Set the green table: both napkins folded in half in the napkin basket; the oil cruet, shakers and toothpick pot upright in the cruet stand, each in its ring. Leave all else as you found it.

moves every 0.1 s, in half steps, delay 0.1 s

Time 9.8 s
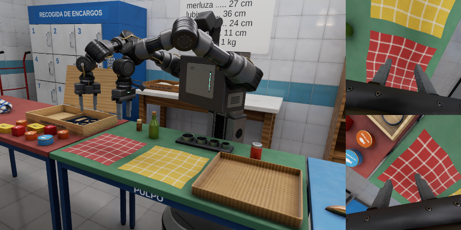C516 R405577528500600500587500549049e441496580 L453577503500600500456500410050e514487493

R498550501500480500500e484534502 L500550500e488538484
R498568501500472500500e480550500 L500566500500502500500e483552478
R496582501502466499500e479558499 L500582500e482560483
R497584500500464500500e484560495 L499584498500502500500
R500586500500462500500e486562495 L500586500e483564488
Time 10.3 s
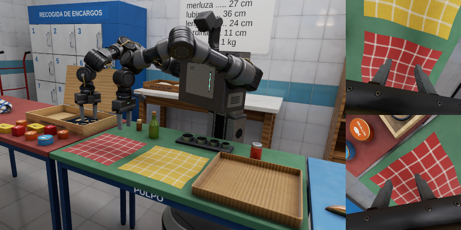C516 R404593528500600500573500568049e437508580 L453593503500600500455500411050e510500489

R498582501500462500500e489562496 L500582500501502502500e483570485
R498578501500466500500e494558492 L500578500
R497572500500472500500e495554494 L500570497500502500500
R500554500500482500500e498548494 L500554500e492552496
R501536502500490500500 L501536502
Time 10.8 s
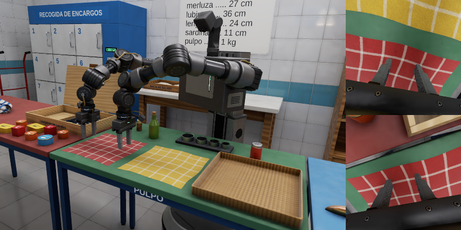C516 R404613528500600501549499587049e435523578 L453613502500600500453500412050e506516487

R500522500 L500522500
R500512500 L500510500
L500504500
R500504500
hold
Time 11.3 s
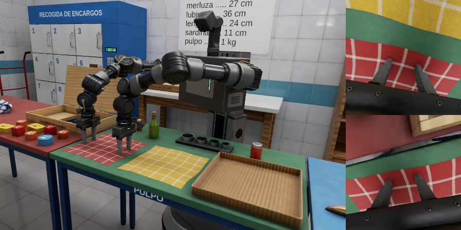C516 R404617528500600500547500588049e435526577 L453617502500600500453500412050e506519487

hold
R500506500 L500506500
R500508500500500500490 L500506500502500499490
R500508500500500500490 L502506499502500499490
R498508501502500499490 L503508500500500500490
R498508501500500497490 L503508500500500500490
R497508502499500498490 L504506499502500499490
